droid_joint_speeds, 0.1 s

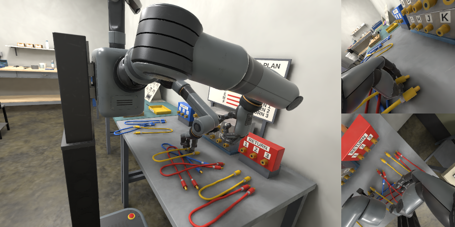R joints 109 126 -124 114 -61 78 -97, 366 -330 1055, -8 86 -50, 3 -49 -87, 48, tips 17 14 123, 26 79 125, 6 79 124, -13 40 67. L joints 87 -5 -102 58 -94 101 -9, 397 -97 834, 5 4 -100, -1 -100 -4, 9, tips 17 -36 120, 25 -63 123, 6 -60 122, -13 -40 64. Torso joints 685. Base. Camera -91 -737 1279, 46 83 -30, 88 -46 8

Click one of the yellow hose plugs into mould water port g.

[0.00, -0.02, -0.02, -0.03, 0.02, -0.01, -0.02, 0.50, 0.000, 0.000, 0.000, 0.000, 0.000, 0.000, 0.000, 0.000, 0.000, 0.000, 0.000, 0.000, 0.00, -0.02, 0.00, -0.05, 0.00, 0.00, -0.03, 0.76, 0.004, -0.060, -0.014, 0.000, 0.035, -0.009, 0.000, 0.041, -0.012, 0.000, 0.000, 0.000, 0.000, 0.000, 0.000, 0.00]
